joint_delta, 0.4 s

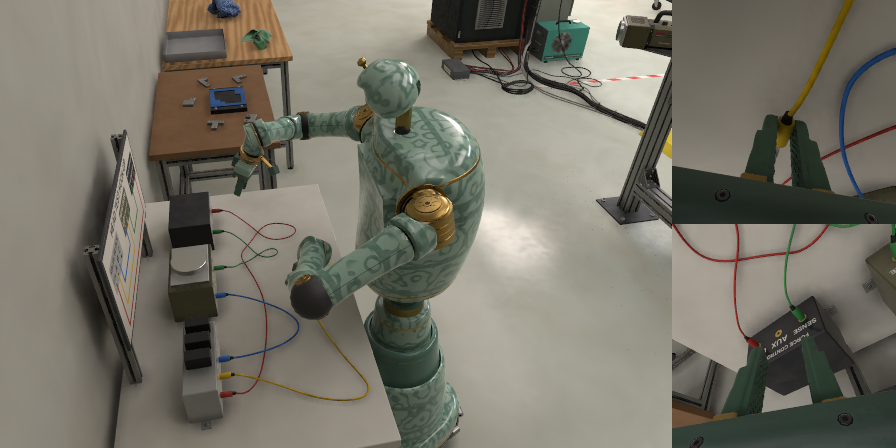R joints 57 53 -46 122 108 -139 130, 455 -293 222, 32 -16 -93, 44 90 0, 32. L joints 82 24 -116 122 -152 68 -146, 321 22 49, 16 -29 -94, 86 51 -1, 14. Torso joints 397. Base. Camera 448 1174 1180, -16 -78 -61, -98 20 0

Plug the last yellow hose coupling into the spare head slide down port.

R499500501500499501499500 L493433555417501577602487 B500500500
